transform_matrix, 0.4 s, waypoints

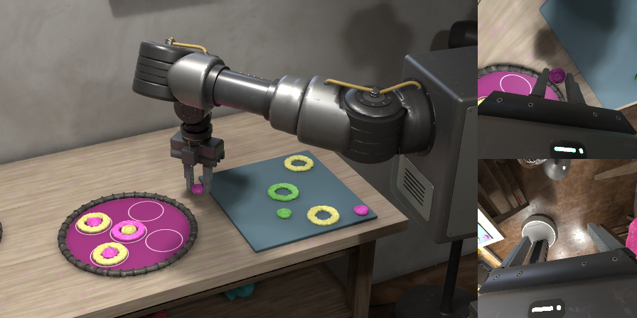R 448 -379 327, 0 0 -100, 0 -100 0, 110. L 517 439 51, 0 0 -100, -67 -74 0, 32. Camera -933 779 1010, 82 -25 -51, -29 -96 -1
right matrix: 1.000 0.000 0.000 0.448 0.000 -1.000 0.001 -0.379 0.000 -0.001 -1.000 0.327; gripper: 0.110
left matrix: 0.742 -0.670 -0.003 0.517 -0.670 -0.742 -0.003 0.439 -0.001 0.004 -1.000 0.051; gripper: 0.032

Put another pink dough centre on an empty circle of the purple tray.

right matrix: 1.000 -0.001 0.000 0.448 -0.001 -1.000 0.000 -0.379 0.000 0.000 -1.000 0.327
left matrix: 0.743 -0.670 -0.001 0.519 -0.670 -0.743 0.001 0.542 -0.002 0.000 -1.000 0.046
